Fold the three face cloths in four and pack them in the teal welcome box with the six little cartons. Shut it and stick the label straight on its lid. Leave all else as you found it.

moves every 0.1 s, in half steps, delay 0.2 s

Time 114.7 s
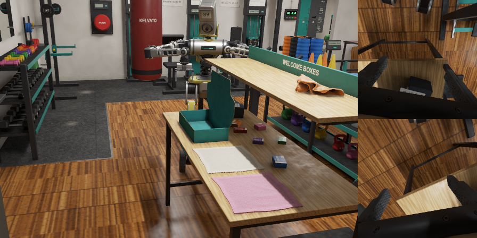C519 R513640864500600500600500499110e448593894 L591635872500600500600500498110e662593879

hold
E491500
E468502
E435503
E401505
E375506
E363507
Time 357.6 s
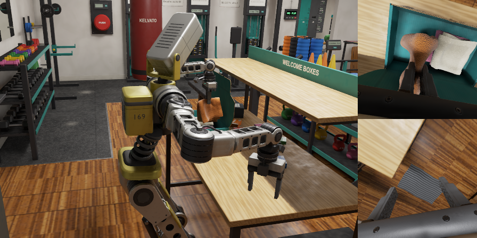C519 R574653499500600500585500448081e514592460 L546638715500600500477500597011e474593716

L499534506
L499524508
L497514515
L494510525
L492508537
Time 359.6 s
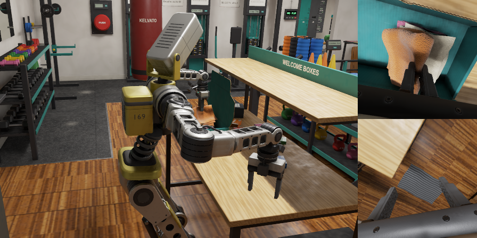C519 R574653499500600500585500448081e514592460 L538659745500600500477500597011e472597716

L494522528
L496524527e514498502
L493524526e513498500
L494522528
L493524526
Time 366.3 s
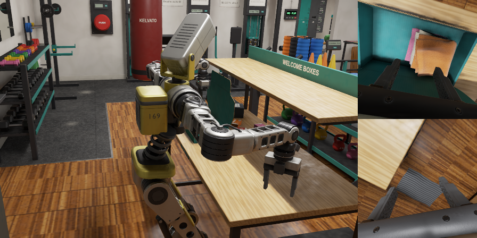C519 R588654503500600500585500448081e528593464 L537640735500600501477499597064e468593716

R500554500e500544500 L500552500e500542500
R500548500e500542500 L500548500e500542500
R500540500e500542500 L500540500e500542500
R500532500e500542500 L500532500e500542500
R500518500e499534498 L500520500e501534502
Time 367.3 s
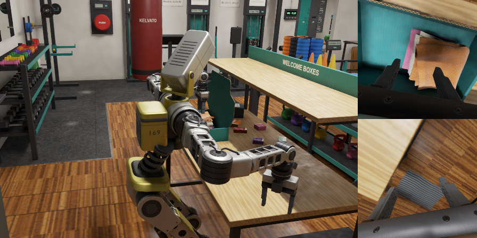C519 R589671503500600500585500448081e528610464 L538657735500600501477499597064e468610717

L499498473
L500494446500502497503
L503492421500504497500
L505492404500504497504
L509494399502504496500
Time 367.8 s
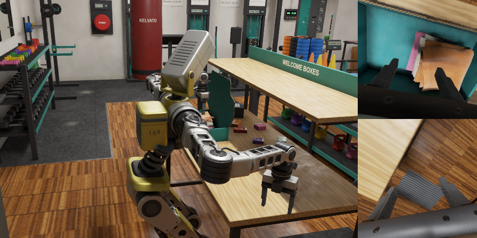C519 R589671503500600500585500448081e528610464 L538656729501600501477499597072e466609716

L512496399501506494504
L516498401499506496500
L517498405499504496503
L519498408499504496500
L520500413499504496504
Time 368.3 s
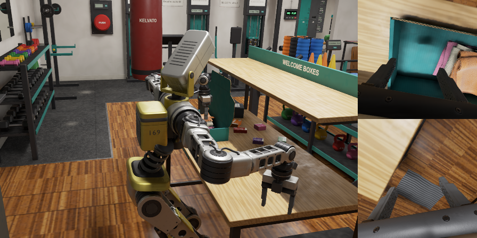C519 R588671503500600500585500448081e528610464 L540655703504600502482499598080e467609716

L522500416499506496500
L524500417501506494500
L532504418499508493500
Re500502500 L542510421499510493505e591504502
L555516421499512493500
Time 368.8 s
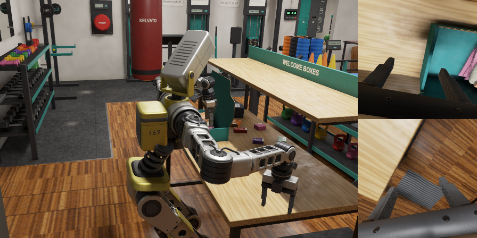C519 R589671503500600500585500448081e528610464 L545654679509600502486499599087e482611719

L562518420498512491503
L569522422498510491500
L575524427498510491503
L580526431500512490500
L583526434500512490503e591512453
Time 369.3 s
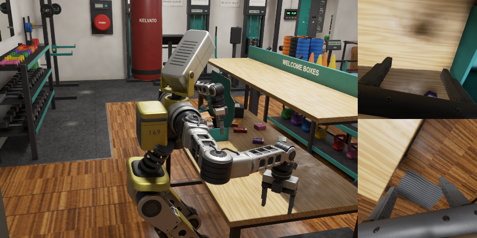C519 R589671503500600500585500448081e528610464 L560658658516599501496500600095e510613716

L582526440498510491500
L580522447499510493500
L575520456501508492500
L573518463501506492500
L571516467499504493500
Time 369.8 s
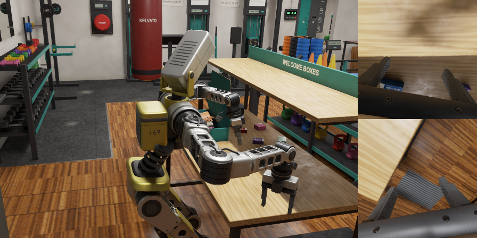C519 R589671503500600500585500448081e528610464 L581665641523597499505500600101e533618704

L570516470498502494500
L570514470498500494500
L570514472501500494500
L570512475501500494500
L569512478498500494500e530500458
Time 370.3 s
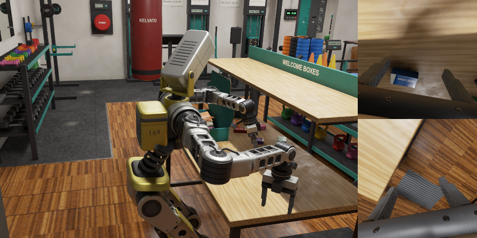C519 R589671503500600500585500448081e528610464 L600670631528596497508500600101e545621693

L570510482498500494500
L568510486501500494500
L554508490501500494500
L537506496
L517502499
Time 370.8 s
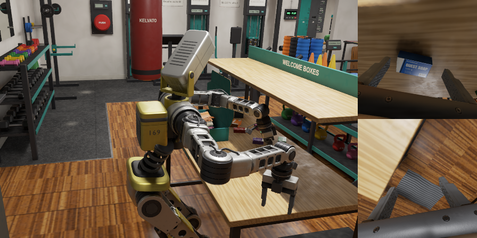C519 R589671503500600500585500448081e528610464 L619673626532595497508500600101e553622681

L506500501
hold
L500500500
L500502500
L503510500
L507520499
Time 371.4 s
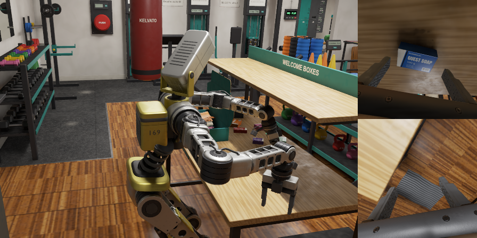C519 R589671503500600500585500448081e528610464 L624674625534594497508500600101e555622678

L512530498
L513536497
L514540499
L513538500
L510530500
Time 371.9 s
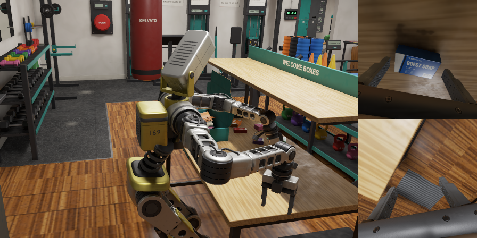C519 R589671503500600500585500448081e528610464 L627681625534594497508500600101e555625676

L507520499
L504510499
hold
hold
hold
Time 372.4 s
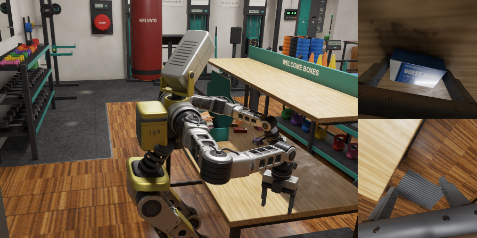C519 R589671503500600500585500448081e528610464 L629686625534594497508500600101e556629673

L500500500500500500497
hold
L500500500500500500497
hold
L500500500500500500497
hold
L500500500500500500497
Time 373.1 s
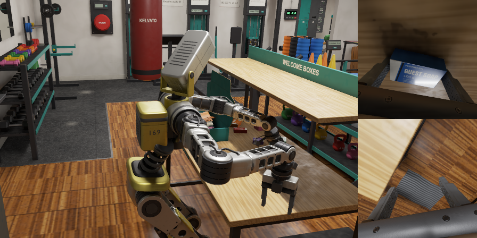C519 R589671503500600500585500448081e528610464 L629686625534594497508500600091e556629673

hold
L500500500500500500497
hold
L500500500500500500497
hold
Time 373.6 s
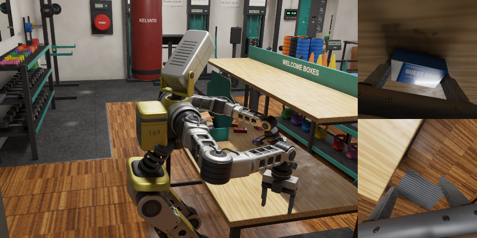C519 R589671503500600500585500448081e528610464 L629686625534594497508500600085e556629673

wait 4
L498488501
L497474500
L493458501e502474512
L487452500
L483454501
L476460501500498500500
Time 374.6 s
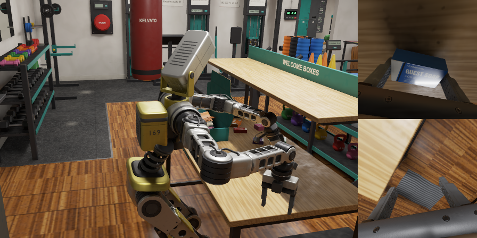C519 R589671503500600500585500448081e528610464 L628680625534594497508500600085e556626675

L462462507500494500500
L446462512500494500500
L428466519500494500500
L416470523500492500500
L406470529500492500500e461482557
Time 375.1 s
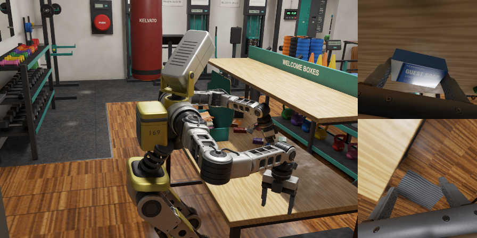C519 R589671503500600500585500448081e528610464 L617670627534594498505500600085e553621682

L401472533498492501500
L399476537498492501500
L402480537501494502500
L413482538501494502500
L423486541500492503500
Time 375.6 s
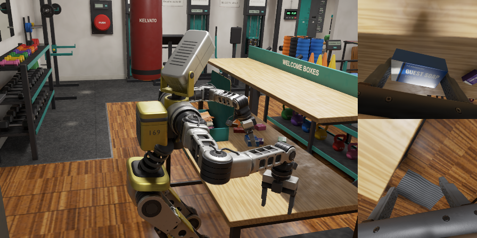C519 R589671503500600500585500448081e528610464 L589662636535594501497500600085e539618700

L433490548500492503500
L441494554500492500500
L446494564500492500500
L446494574501490502500
L449494581501490502500
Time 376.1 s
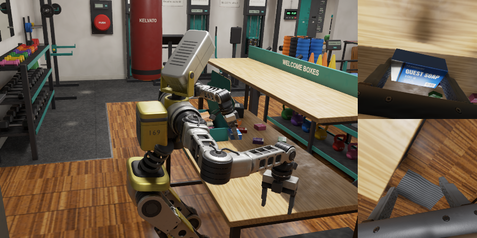C519 R589671503500600500585500448081e528610464 L573659648535594503491500600085e525616710

L453496586500492500500
L457496590500492500500
L461496592500492500500
L469496589500490500500
L474498587501490502500
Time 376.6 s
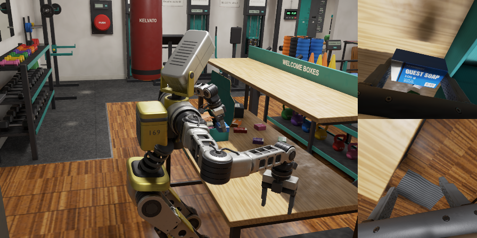C519 R589671503500600500585500448081e528610464 L560658670534594506483500599085e496614719

L480500585501494502500
L486502582500496500500
L490504584
L492508586e457498491
L492512580
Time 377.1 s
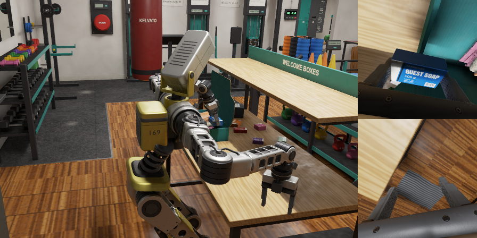C519 R589671503500600500585500448081e528610464 L555658693533594508477500597085e471609717

L494516569
L496520549
L500522528
L506528513
L511536507
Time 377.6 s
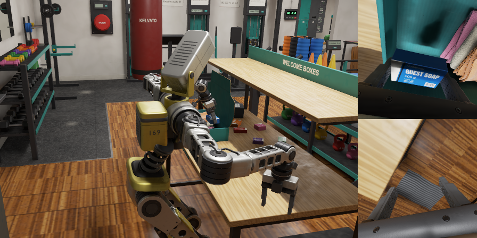C519 R589671503500600500585500448081e528610464 L553662711533594508477500597085e463609715

L517544505
L518550501
L517542499
L513530500
L507514502
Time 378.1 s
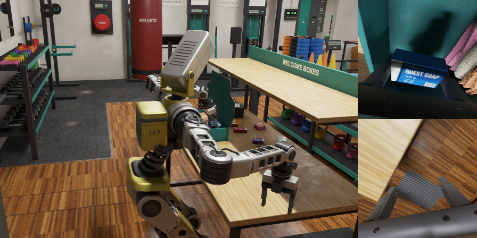C519 R589671503500600500585500448081e528610464 L557674713533594508477500597085e467609716

L503504500
hold
hold
L503506500
L504514502
L507522502
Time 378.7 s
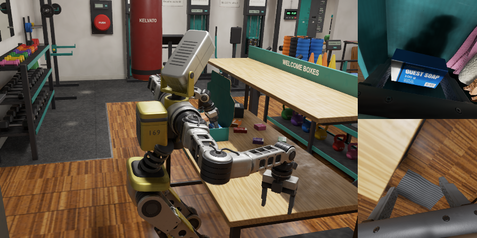C519 R589671503500600500585500448081e528610464 L559677713533594508477500597085e470610717

L508524504
L509526505
L510526503
L508520504
L504514502
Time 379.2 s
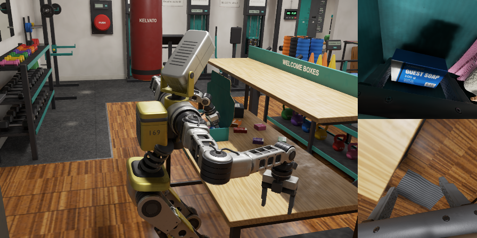C519 R589671503500600500585500448081e528610464 L561683713533594508477500597085e473611718

hold
L500502500
hold
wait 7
L500500500500500500508
hold
